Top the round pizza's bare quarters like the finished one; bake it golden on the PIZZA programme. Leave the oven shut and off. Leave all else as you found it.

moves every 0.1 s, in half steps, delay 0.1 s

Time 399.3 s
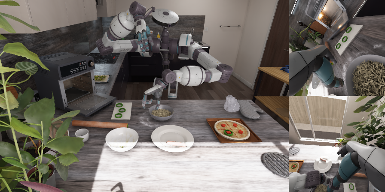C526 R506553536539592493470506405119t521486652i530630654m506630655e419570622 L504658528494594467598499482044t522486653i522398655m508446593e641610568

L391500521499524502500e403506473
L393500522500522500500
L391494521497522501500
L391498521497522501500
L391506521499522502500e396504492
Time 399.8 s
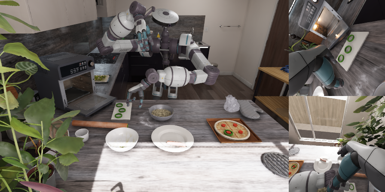C526 R506553536539592493470506405119t521486652i530630654m506630655e419570622 L475657534487594468592499461044t522486653i522398655m508446593e614611562

L395520518499518502500
L405538517498514499500
L428552516498508499500
L452550508
L478532502499500502500
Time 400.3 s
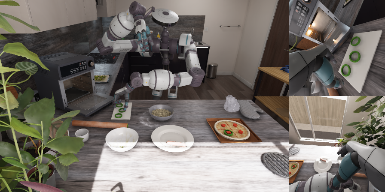C526 R505553536539592493470506405119t521486652i530630654m506630655e419570623 L453666538484594469587499451044t521486653i522398655m508446593e594615563

L495510502
hold
hold
hold
hold
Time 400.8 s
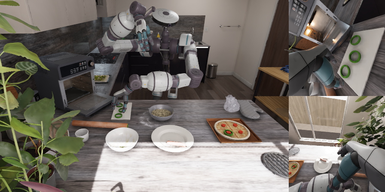C526 R506553536539592493470506405119t521486652i530630654m506630655e419570623 L452668538484594469587499451044t521486653i522398655m508446593e591617564

L500518500
L502534501
L502542501e503516504
L501534498
L501528498
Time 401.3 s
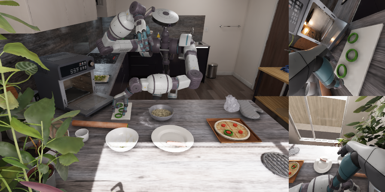C526 R506553536539592493470506405119t521486652i530630654m506630655e419570622 L452676538484594469587499452044t521486653i522398655m508446593e591620564

L500524500
hold
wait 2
L500502500
Lt500498500i500501500
Lt500495500i500505500
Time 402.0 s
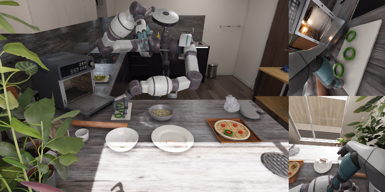C526 R506553536539592493470506405119t521486652i530630654m506630655e419570622 L452679538483594469587500452044t521486653i521398655m508446593e591622565

L500504500t500492500i500508500
Lt500490500i501511500
Lt500497500i501503500m500500499
Lt500494499i501507499m500500496
Li501507499
